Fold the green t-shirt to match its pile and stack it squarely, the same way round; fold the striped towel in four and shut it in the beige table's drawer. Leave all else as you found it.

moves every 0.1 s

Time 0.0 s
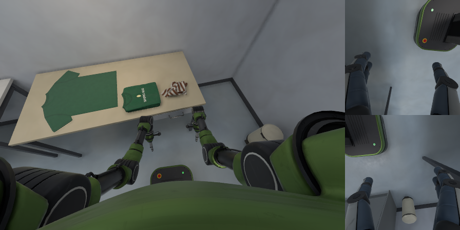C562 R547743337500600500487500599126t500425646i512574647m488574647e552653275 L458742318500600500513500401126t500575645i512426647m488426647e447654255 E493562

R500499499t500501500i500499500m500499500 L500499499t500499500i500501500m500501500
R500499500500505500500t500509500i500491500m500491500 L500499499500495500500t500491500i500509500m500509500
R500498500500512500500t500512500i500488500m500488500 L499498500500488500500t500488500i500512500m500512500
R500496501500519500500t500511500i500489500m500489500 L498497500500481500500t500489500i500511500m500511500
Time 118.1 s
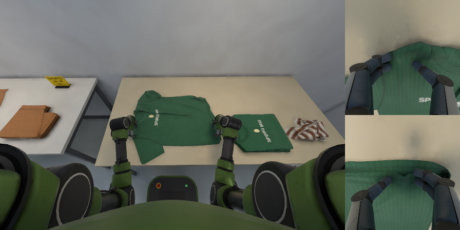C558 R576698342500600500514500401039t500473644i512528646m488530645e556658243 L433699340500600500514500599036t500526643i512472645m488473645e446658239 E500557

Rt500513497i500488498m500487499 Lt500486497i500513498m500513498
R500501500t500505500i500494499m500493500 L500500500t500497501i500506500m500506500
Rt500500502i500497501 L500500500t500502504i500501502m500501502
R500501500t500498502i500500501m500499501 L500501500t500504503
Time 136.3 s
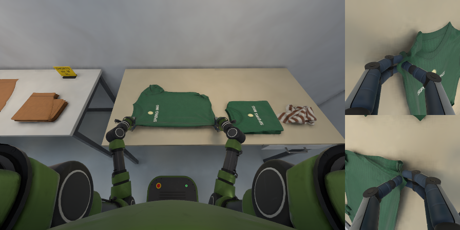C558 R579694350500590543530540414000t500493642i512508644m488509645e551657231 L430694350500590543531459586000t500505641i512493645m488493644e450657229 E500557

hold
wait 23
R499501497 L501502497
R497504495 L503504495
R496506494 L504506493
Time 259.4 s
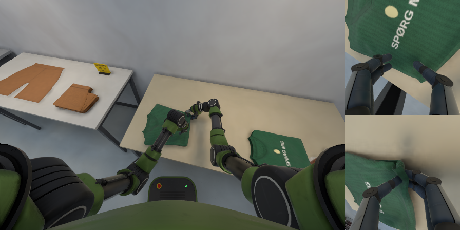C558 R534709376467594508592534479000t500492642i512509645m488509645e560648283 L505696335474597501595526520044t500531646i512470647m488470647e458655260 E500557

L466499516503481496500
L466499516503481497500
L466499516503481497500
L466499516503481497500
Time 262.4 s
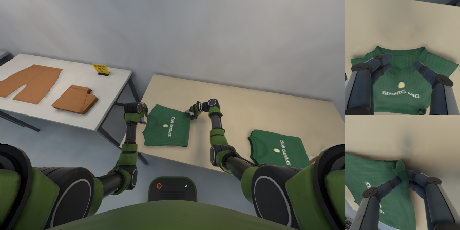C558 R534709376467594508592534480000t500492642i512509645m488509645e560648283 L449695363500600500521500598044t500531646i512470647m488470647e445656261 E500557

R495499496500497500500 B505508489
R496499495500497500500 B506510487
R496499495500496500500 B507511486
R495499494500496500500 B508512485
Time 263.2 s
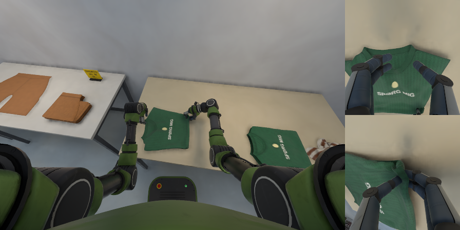C558 R530709373466594505593534488000t500492642i512509645m488509645e559649283 L449695363500600500521500598044t500531646i512470647m488470647e445656261 E500557

R494500492500495500500 B509514481
R494500493500495500500 B509514481
R495499493500495500500 B510514481
R495499493500496500500 B510514482
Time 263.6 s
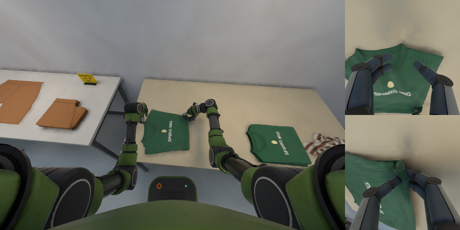C558 R529709371466594503594534493000t500492642i512509645m488509645e559649282 L449695363500600500521500598044t500531646i512470647m488470647e445656261 E500557

R495499492500496500500 B509514483
R495499492500496500500 B508513484
R495499493500496500500 B508512484
R496499493500496500500 B507511485
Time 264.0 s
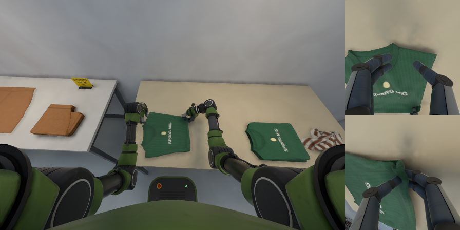C558 R527709368466594501594534497000t500492642i512509645m488509645e558649281 L449695363500600500521500598044t500531646i512470647m488470647e446656261 E500557

R497500494500496500500 B506511487
R497499495 B506509488
R497499495500497500500 B505508490
R498499496 B504507491
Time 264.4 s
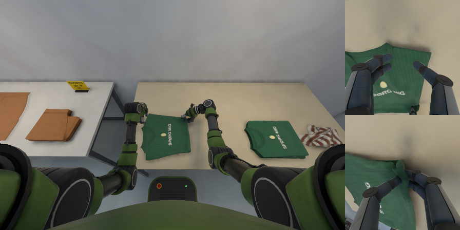C558 R526709367466594500594534501000t500492642i512509645m488509645e558649281 L449695363500600500521500598044t500531646i512470647m488470647e446656261 E500557

R499499496500498500500 B503505493
B503503495
R499499498 B502502498
hold
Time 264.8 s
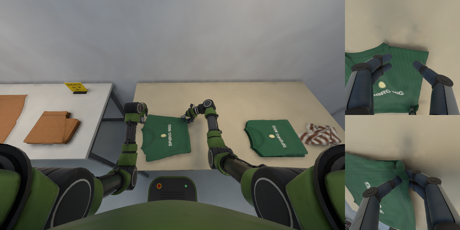C558 R525709366466594500594534502000t500492642i512509645m488509645e558649281 L449695363500600500521500598044t500531646i512470647m488470647e446656261 E500557

hold
hold
hold
L500507500500499500500
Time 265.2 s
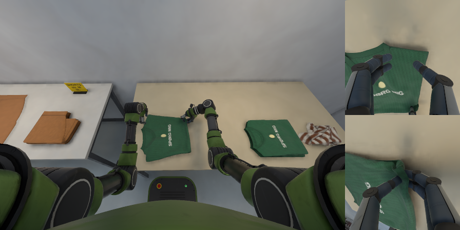C558 R525709366466594499594534502000t500492642i512509645m488509645e557649281 L449695363500600500521500598044t500531646i512470647m488470647e445656261 E500557

L499515501
L498521502500498500500
L498523501500498500500
L498523501500498500500
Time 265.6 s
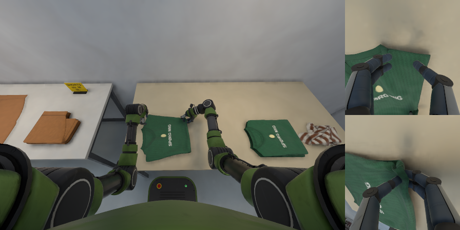C558 R525709366466594499594534502000t500492642i512509645m488509645e557649281 L449701364500600500519500598044t500531646i512470647m488470647e445656260 E500557

L499523501500498500500
L499520501
L500516500501499500500
L500513500
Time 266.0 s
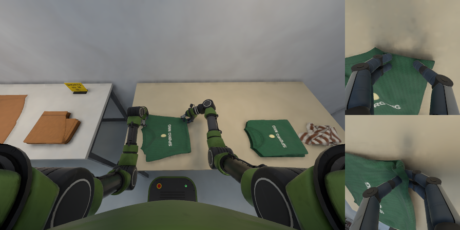C558 R525709366466594499594534502000t500492642i512509645m488509645e557649281 L448708364500600500517500598044t500531646i512470647m488470647e445656260 E500557

L500512499
L500508499
hold
hold
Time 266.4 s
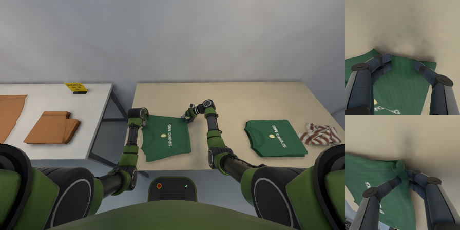C558 R525709366466594499594534502000t500492642i512509645m488509645e557649281 L448711364500600500517500599044t500531646i512470647m488470647e445656260 E500557

hold
L500500499
L500501499
L500502499
L500502499
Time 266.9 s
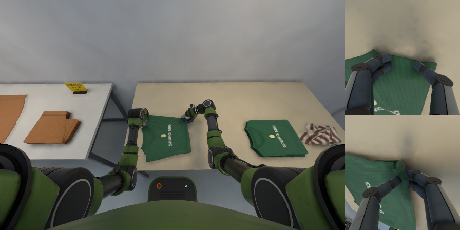C558 R525709366466594499594534502000t500492642i512509645m488509645e557649281 L448711364500600500517500599044t500531646i512470647m488470647e445656260 E500557

L500503499
L500503499
L500503499m500501500
Lt500494499i500505499m500505499
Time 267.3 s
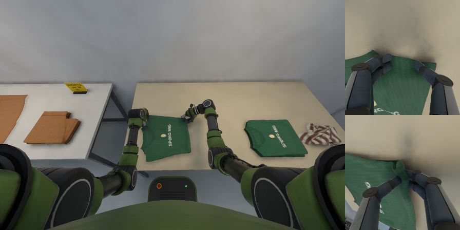C558 R525709366466594500594534502000t500492642i512509645m488509645e557649281 L448712364500600500517500599044t500531645i512470647m488470646e445656260 E500557

Lt500487497i500510498m500510498
Lt500483495i500513497m500513497
Lt500483495i500513497m500514497
Lt500491498m500509499
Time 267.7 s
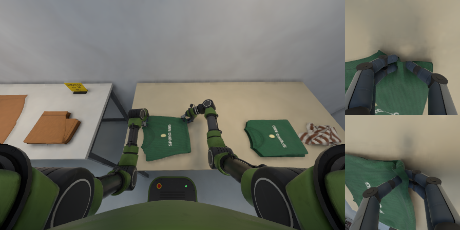C558 R525709366466594499594534502000t500492642i512509645m488509645e557649281 L448713364500600500517500599013t500513641i512483644m488483644e445656260 E500557

L500500499t500498501i500503501m500504501
L500501499t500503503
Lt500504503i500499502m500499502
hold
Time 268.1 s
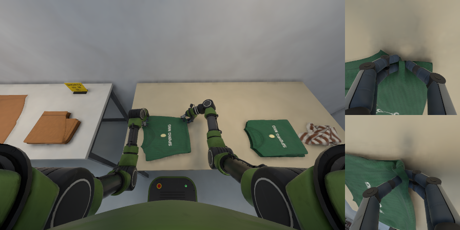C558 R525709366466594500594534502000t500492642i512509645m488509645e557649281 L448713365500600500517500599013t500515644i512485645m488485645e445656260 E500557

L500502499t500502501i500498501
Lt500502501
Li500498501
Lt500503501i500497501m500497501
Lt500506501i500494501m500494501
L500502499t500508502i500492502m500492502
Lt500508501m500492502
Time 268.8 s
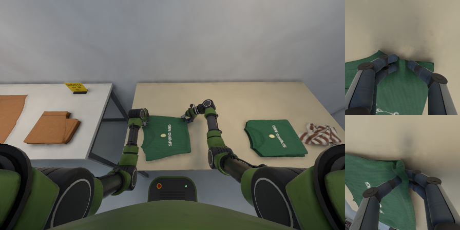C558 R525709366466594500594534502000t500492642i512509645m488509645e557649281 L448712365500600501517499599022t500520645i512480646m488482645e445656260 E500557

L500502498t500508501i500493501m500492502
Li500494501m500492502
Lt500505501i500494501m500492502
L500502498t500499501i500500501m500497502
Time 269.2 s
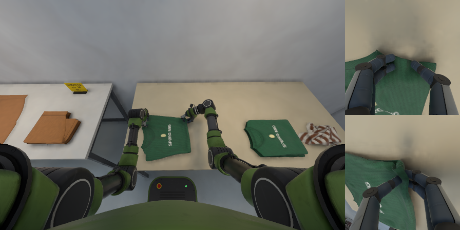C558 R525709366466594500594534502000t500492642i512509645m488509645e557649281 L448712365500600501517499599033t500527646i512476646m488477646e445656260 E500557

Lt500492498i500506499m500504500
Lt500481494i500514496m500513497
Lt500475489i500520493m500519493
Lt500481492m500516495
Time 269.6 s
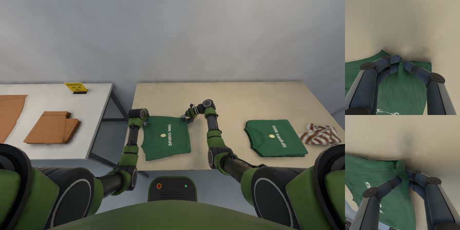C558 R525709366466594499594534502000t500492642i512509645m488509645e557649281 L448713364500600500517500599000t500507639i512490642m488490642e445656260 E500557

Lt500492497i500508498m500509498
Lt500500502i500502501m500503501
L500501499t500503503i500500502m500501501
Lt500504503i500499502m500499501
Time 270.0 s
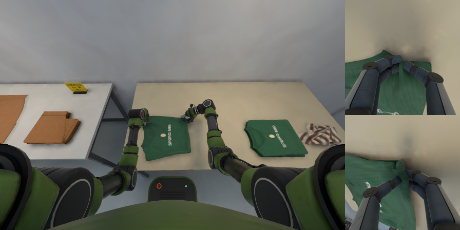C558 R525709366466594500594534502000t500492642i512509645m488509645e557649281 L448713364500600500517500599001t500509641i512491644m488491644e445656260 E500557

Lt500504503i500498502
L499502499t500503502m500498502
Lt500503502i500497502
Li500497501m500498502
Lt500503501i500496501m500496501
Lt500505501i500495501m500494501
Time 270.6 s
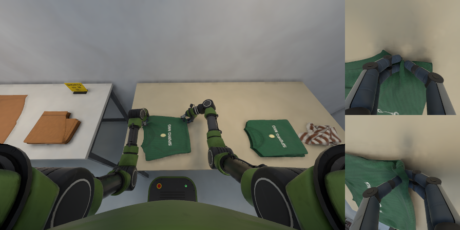C558 R525709366466594500594534502000t500492642i512509645m488509645e557649281 L448713365500600501517499599006t500512644i512489645m488490645e445656260 E500557

L500502498t500506502i500494502m500493502
Lt500503502i500497501m500496502
Lt500502501m500496502
L500503498t500497499i500503499m500501500
Lt500492497i500507498m500505499
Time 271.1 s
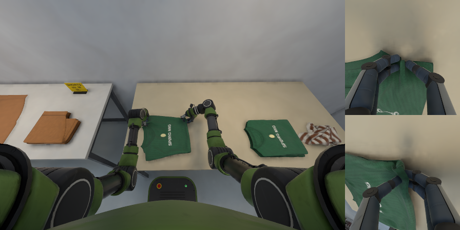C558 R525709366466594500594534502000t500492642i512509645m488509645e557649281 L448712365500600501517499599011t500515645i512487646m488487645e445656260 E500557

L500502498t500489496i500509497m500508498
Lt500483492i500513495m500513495
Lt500480489i500516493m500516493
L500502499t500479488i500517492m500517492
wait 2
Lt500479487i500518491m500517492
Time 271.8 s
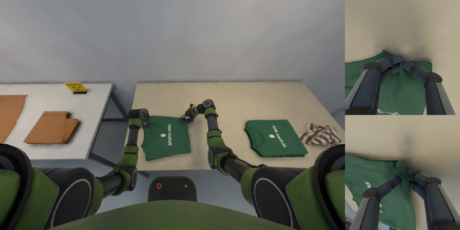C558 R525709366466594500594534502000t500492642i512509645m488509645e557649281 L448713364500600500517500599000t500508642i512492644m488491644e445656260 E500557

Lt500478487m500518492
L500502499
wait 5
L500495499
L500490498
L500483497500501500500
L500478495500502500500i500518491
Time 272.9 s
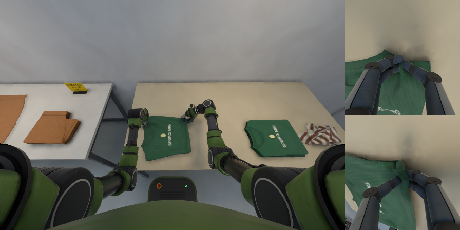C558 R525709366466594499594534502000t500492642i512509645m488509645e557649281 L448710364500600500517500598000t500506642i512493644m488492644e445656259 E500557

L501473494500503500500m500518491
L501471493500503500500
L502469492500503500500
L504468491499503500500
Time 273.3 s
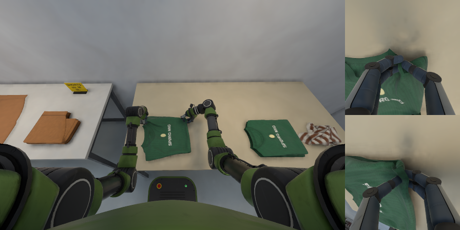C558 R525709366466594499594534502000t500492642i512509645m488509645e557649281 L448701362500600500521500598000t500506641i512494644m488492644e445656258 E500557

L506468489499503500500
L507468488499503500500
L508470487500503500500
L508472487500503500500
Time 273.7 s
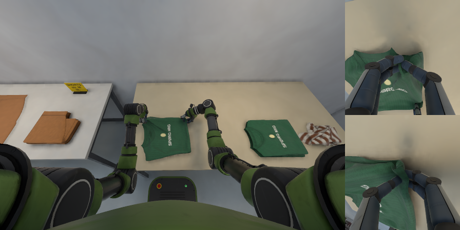C558 R525709366466594499594534502000t500492642i512509645m488509645e557649281 L451691358500600500524500597000t500506641i512494644m488492644e446657257 E500557

L509474487500503500500
L509477487500503500500
L508479488500503500500
L507483490500503500500
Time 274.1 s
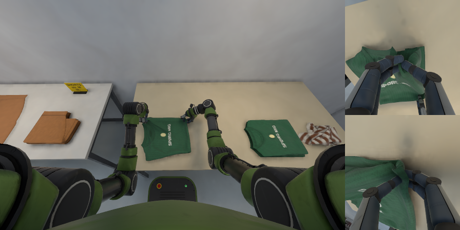C558 R525709366466594499594534502000t500492642i512509645m488509645e557649281 L454683354500600500527500596000t500506641i512494644m488492644e446657256 E500557

L505488493
hold
hold
Lt500481488i500512494m500518491
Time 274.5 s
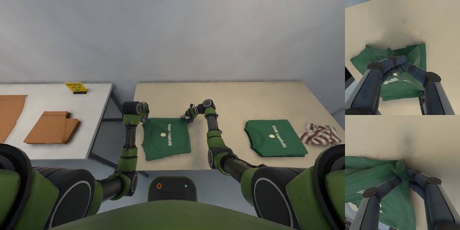C558 R525709366466594499594534502000t500492642i512509645m488509645e557649281 L455680353500600500529500596000t500504641i512500641m488492644e446657256 E500557

hold
Lm500519491
hold
Li500512494
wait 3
L502495496500501499500t500480488
L505491492500502499500
L508486488500504500500
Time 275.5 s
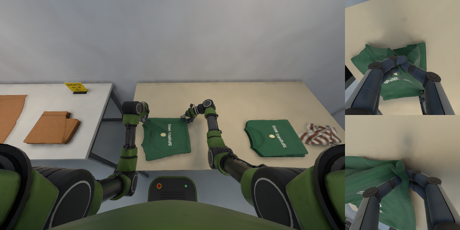C558 R525709366466594499594534502000t500492642i512509645m488509645e557649281 L455679352500600500530500595000t500504641i512500642m488492644e446657255 E500557

L510483485500505500500i500512493
L512481482500506500500
L513481479499506500500
L515482477499506500500
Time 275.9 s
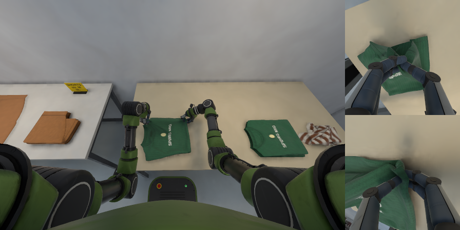C558 R525709366466594499594534502000t500492642i512509645m488509645e557649281 L459674347500600500536500593000t500504641i512500642m488492644e446657253 E500557

L517484474500507500500
L518487472500507500500
L517490471500507500500
L516494471499507500500
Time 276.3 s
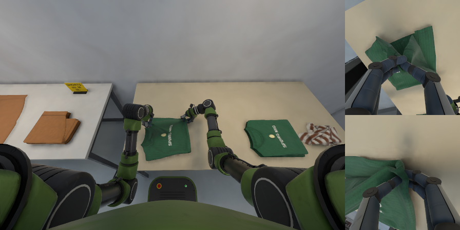C558 R525709366466594499594534502000t500492642i512509645m488509645e557649281 L465669338500600500543500590000t500504641i512500642m488492644e447658249 E500557

Ri500481490 L515497472499507499500
L514500474500506499500
L512502476500506499500
L510503479500505500500
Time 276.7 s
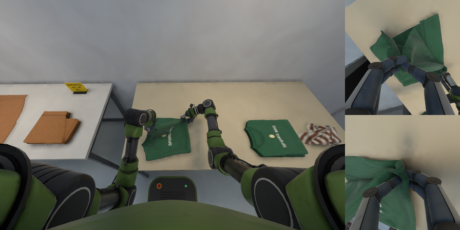C558 R525709366466594499594534502000t500492642i512509645m488509645e557649281 L470669330500600500549500587000t500504641i512500642m488492644e446658242 E500557

L508503482500504500500
L506502488500503500500
hold
hold
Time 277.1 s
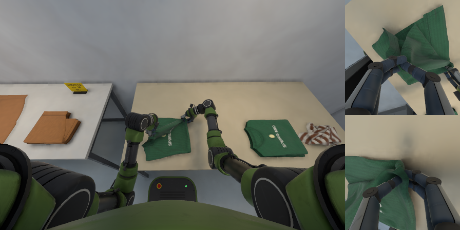C558 R525709366466594499594534502000t500492642i512509645m488509645e557649281 L472670326500600500553500585000t500504641i512500642m488492644e445658238 E500557

hold
hold
hold
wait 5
L496501503499499500500
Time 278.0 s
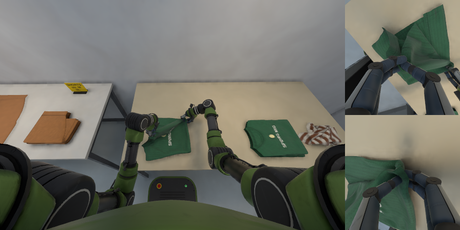C558 R525709366466594499594534502000t500492642i512509645m488509645e557649281 L472670326500600500553500585000t500504641i512500642m488492644e445658238 E500557

L492504507498497500500
L487506511497496500500
L485508514497495500500
L483509516497495500500
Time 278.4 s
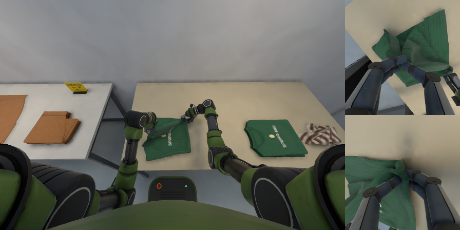C558 R525709366466594499594534502000t500492642i512509645m488509645e557649281 L469672329500600497550503587000t500504641i512500642m488492644e445658241 E500557

L483510517497495500500
L482511518496495500500
L482512519496494501500
L482513521495494501500
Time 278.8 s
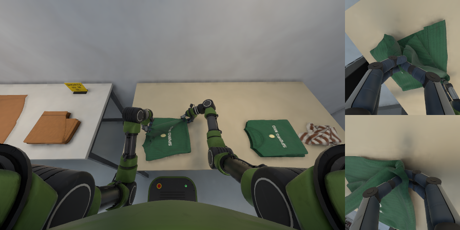C558 R525709366466594500594534502000t500492642i512509645m488509645e557649281 L463676335501600492544506589000t500504641i512500642m488492644e446658247 E500557

L483514522495494501500
L483516523495494501500
L484517523495495501500
L484518523494495501500
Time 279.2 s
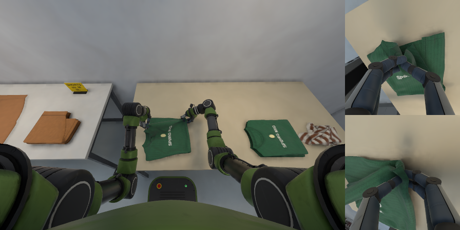C558 R525709366466594500594534502000t500492642i512509645m488509645e557649281 L457681343500599486538513592000t500504641i512500642m488492644e446657254 E500557

L486519524494495501500
L487520524494495501500
L488521524493496501500
L489521523493497501500
